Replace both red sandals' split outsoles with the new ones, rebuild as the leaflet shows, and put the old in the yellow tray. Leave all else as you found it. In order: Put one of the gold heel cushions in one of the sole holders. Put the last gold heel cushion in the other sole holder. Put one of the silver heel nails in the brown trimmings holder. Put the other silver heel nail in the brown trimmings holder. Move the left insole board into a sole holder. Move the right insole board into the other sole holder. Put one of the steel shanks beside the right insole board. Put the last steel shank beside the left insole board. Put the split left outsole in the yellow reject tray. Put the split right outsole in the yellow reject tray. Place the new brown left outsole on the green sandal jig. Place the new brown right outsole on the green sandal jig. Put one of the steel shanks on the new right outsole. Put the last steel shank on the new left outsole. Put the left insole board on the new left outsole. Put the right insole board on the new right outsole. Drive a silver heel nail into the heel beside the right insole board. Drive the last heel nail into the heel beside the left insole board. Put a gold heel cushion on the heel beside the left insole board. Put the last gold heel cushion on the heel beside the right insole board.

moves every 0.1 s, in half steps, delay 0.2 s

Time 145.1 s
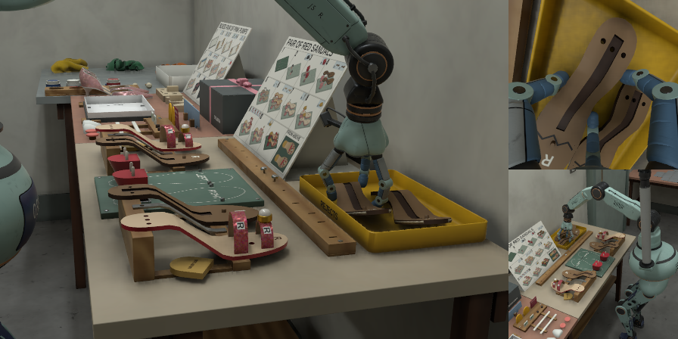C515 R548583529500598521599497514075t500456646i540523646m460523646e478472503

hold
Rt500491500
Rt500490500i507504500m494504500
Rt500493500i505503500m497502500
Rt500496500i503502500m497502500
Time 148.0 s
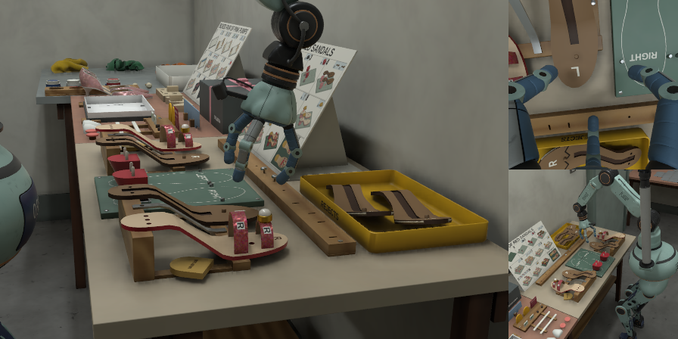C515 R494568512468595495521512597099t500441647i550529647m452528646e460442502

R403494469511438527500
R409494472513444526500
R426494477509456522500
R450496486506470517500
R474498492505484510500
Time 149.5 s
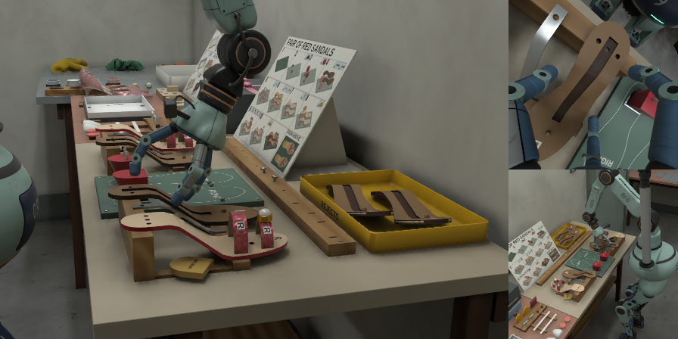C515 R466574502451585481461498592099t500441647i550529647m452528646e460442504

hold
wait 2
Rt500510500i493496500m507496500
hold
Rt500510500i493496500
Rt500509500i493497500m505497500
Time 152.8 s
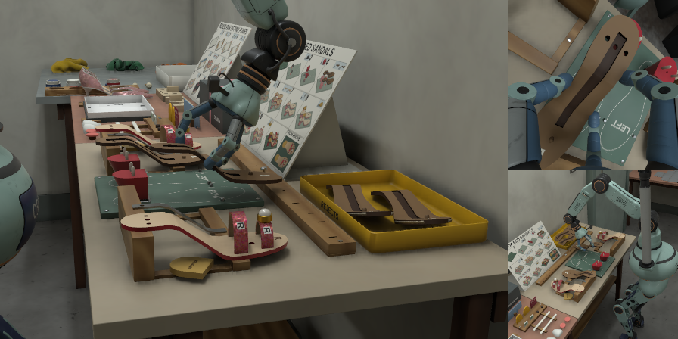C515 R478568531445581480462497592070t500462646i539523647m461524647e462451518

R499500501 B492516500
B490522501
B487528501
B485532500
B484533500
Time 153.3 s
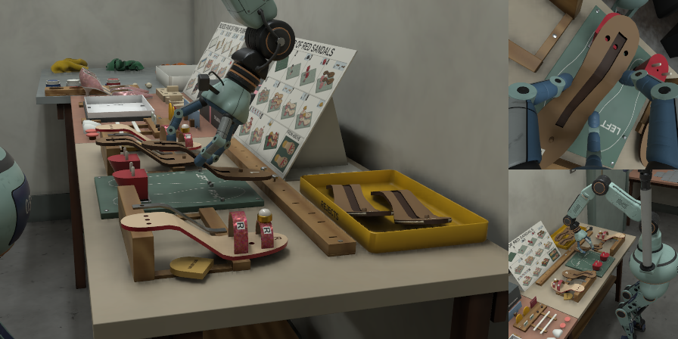C515 R472568539445581480462497592070t500462646i539523647m461524647e455451526

B484534501
B485533501
B486530500
B488527500
B490522501
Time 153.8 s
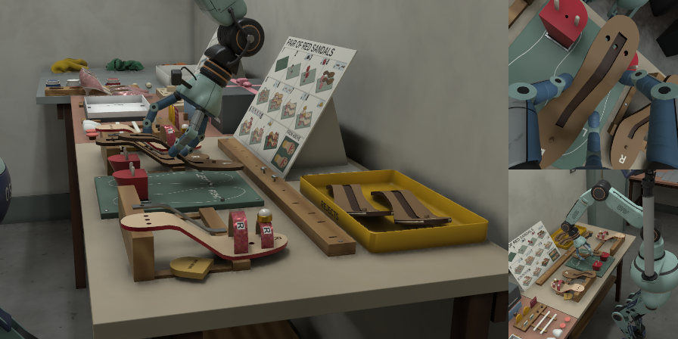C515 R458568555446581480462497592070t500462646i539522647m461524647e442451541

B492516501
B495510500
hold
hold
R504514496501504499500 B500500500
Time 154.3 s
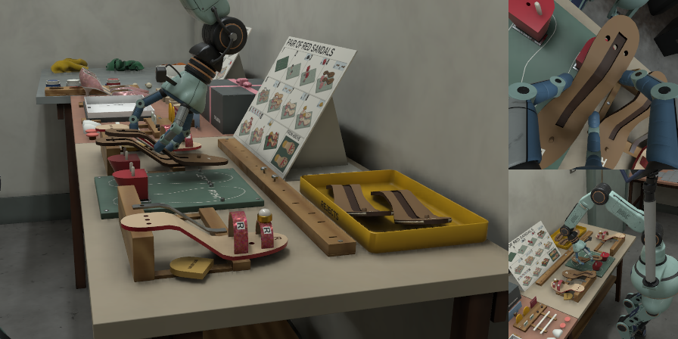C515 R452568561446581480462497592069t500462646i539522647m461524647e436451548

R503526494501506499500
R501528496501506499500
R501524499
R501518499501502499500
R500512500
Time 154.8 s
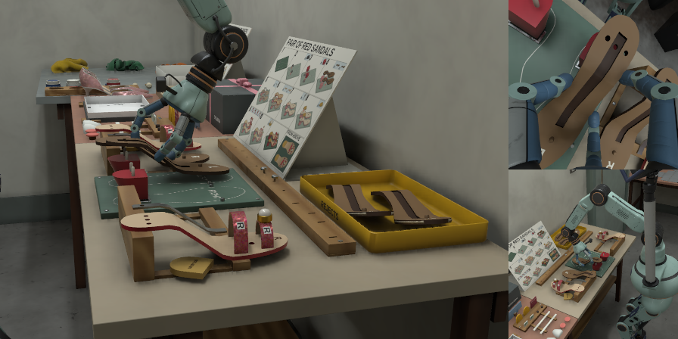C515 R453573560445582482465497594069t500462646i539522647m461524647e438453547

R500504500
hold
hold
Rt500495500i507504500m493504500
Rt500492500
Rt500492500
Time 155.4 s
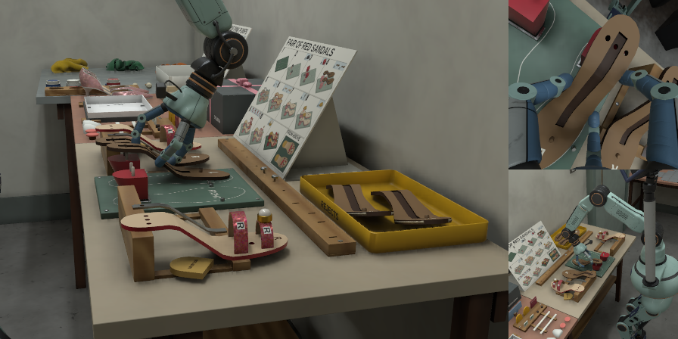C515 R453575560446582483466496594069t500462646i538522647m461524647e439455548

Rt500496500i507504500m493504500
Rt500501500i503502500m496502500
Rt500503500m498501500
Rm500499500
hold
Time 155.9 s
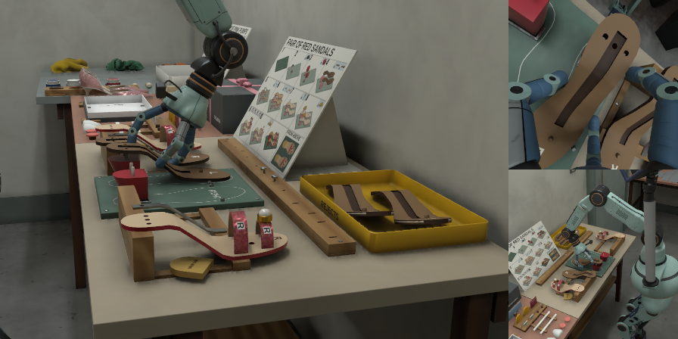C515 R453575560446582483466497594088t500455646i547528647m452529647e439455548

Rt500501501i500499500
Rt500502501m500498500
hold
Rt500501500m500499500
Rt500499500m500501500
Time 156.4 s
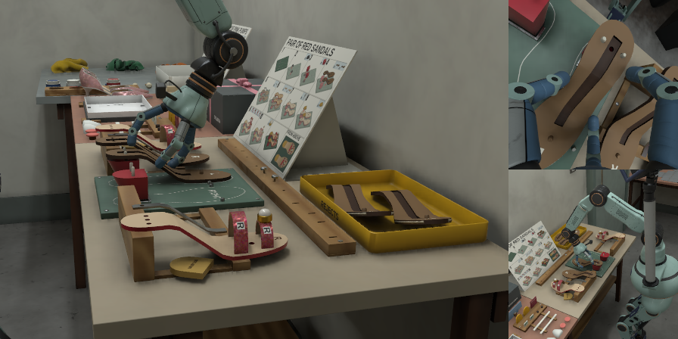C515 R453575560446582483466496594086t500458647i547527647m452528647e439455548

Rt500499499
Rt500493500i503502500
Rt500490501
Rt500490500
Rt500490500
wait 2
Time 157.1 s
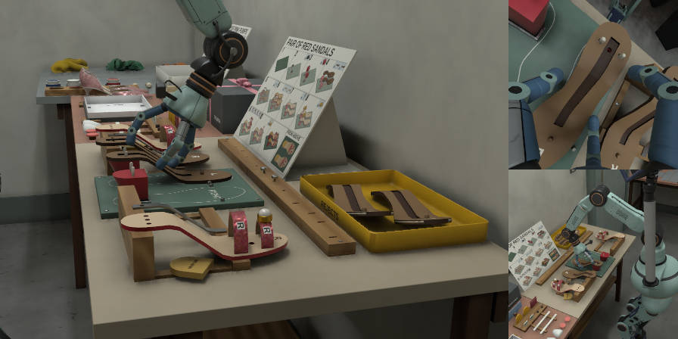C515 R453575560446582483466497594095t500446647i550529647m452528647e439455548

hold
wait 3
R500484500
R499468504
R492460520
R481464543499500499500
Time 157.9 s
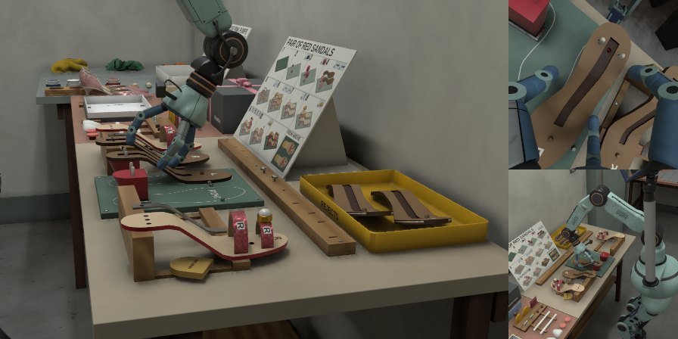C515 R453572561446582483466497594098t500443647i550529647m452528647e438452547

R471476569497500494500
R463490586497502494500
R460496592497502494500
R464498587497502494500
R471498569498502496500
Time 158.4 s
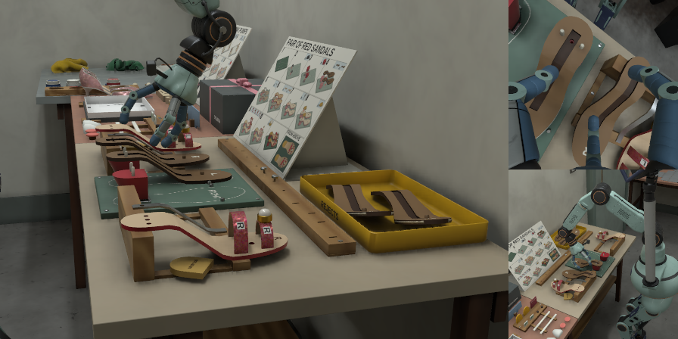C515 R446566577449584482466500594098t500442647i550529647m452528647e430449556

R480498544500502497500
R491498524
hold
hold
hold
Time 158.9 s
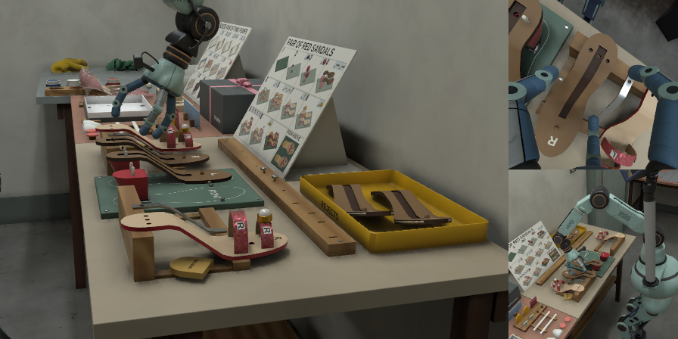C515 R440565590452585481467503594098t500443647i550529647m452528647e427449562

R500510497
R500524497
R500538497500498500500
R501546499
R501542499
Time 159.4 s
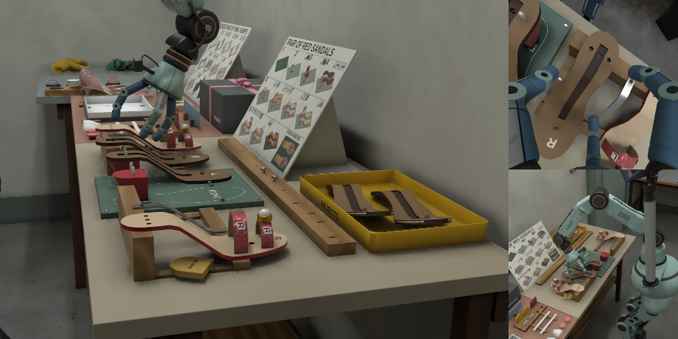C515 R440568590451585481467502594098t500442647i550529647m452528647e428451562

R500528500
R500514500
R500504500
hold
hold
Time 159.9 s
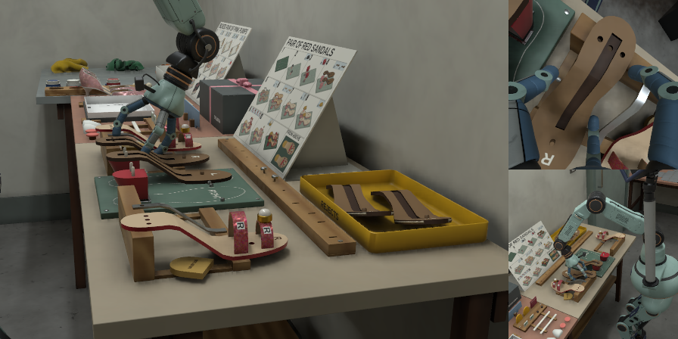C515 R441577590451585481466502594098t500443647i550529647m452528647e430456564

Rt500511500i493496500m506496500
hold
Rt500511500i493496500m506496500
Rt500510500i493497500m506496500
Rt500510499i493497500m506495500
Rt500510499
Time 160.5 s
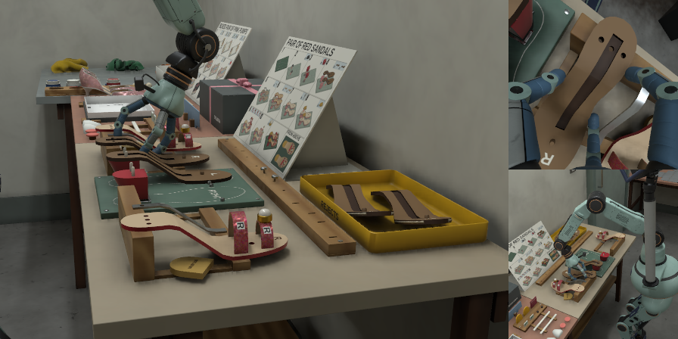C515 R440576590451585481466502594085t500452647i547527647m457526647e430456564

Rt500511499m503496500
Rt500511499i495496500m501496500
hold
Rt500511498i497496500m500496499
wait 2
R500486500
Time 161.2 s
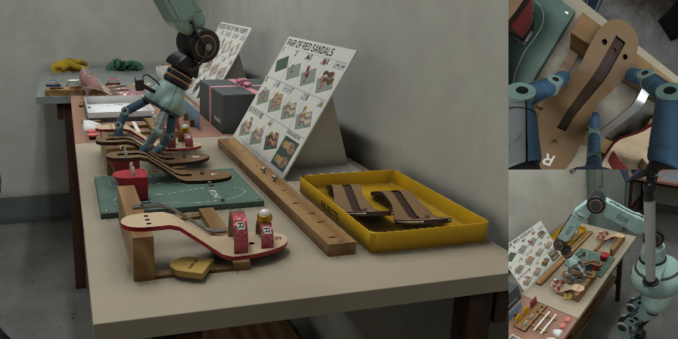C515 R441576590451585481466502594080t500458647i545528647m458526647e430456564

R500470497
R506454479
R514448456499500501500
R525462430
R530488413499500504500
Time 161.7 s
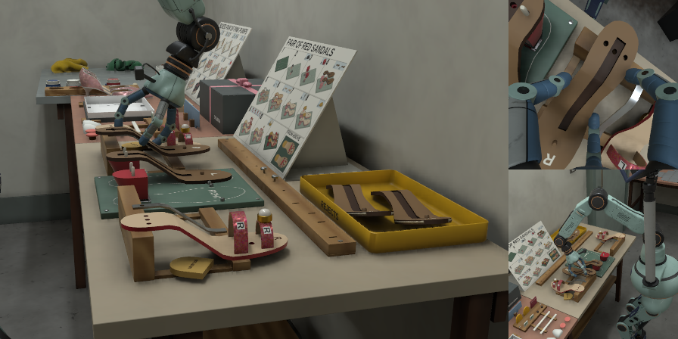C515 R442568585451585481467502594079t500460647i545528647m458526646e429450560

R534500406
R534500403499498504500
R531500406499498504500
R533500404
R534500403497500503500
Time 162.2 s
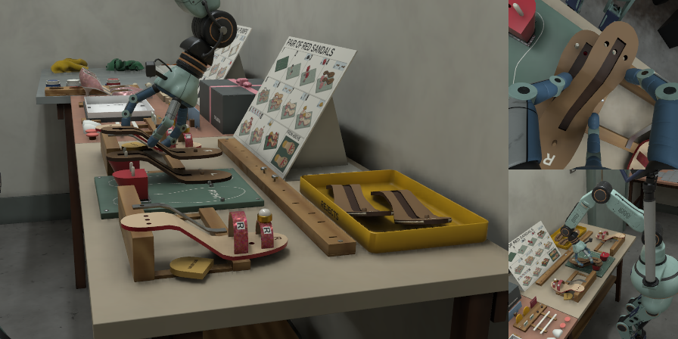C515 R451566560448583481466501594078t500461647i545528647m458525646e434447547

R533500404497498503500
R530504410497498503500
R529510417
R521522443499500501500
R509528473
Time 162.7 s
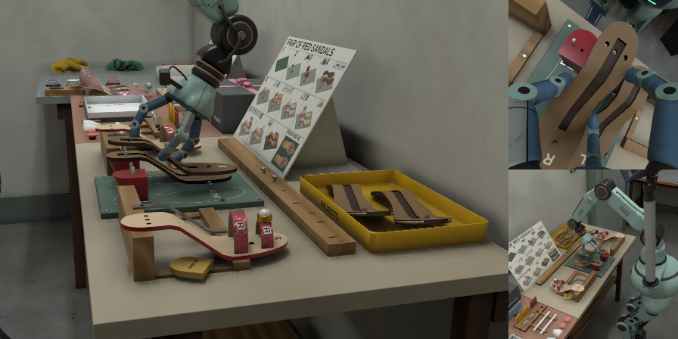C515 R458567537446582480466501594077t500461647i545528647m458525646e439448537

R501520493t500498500
hold
Rt500497500
Rt500500499i497497500
Rt500503499i496498500m501499500
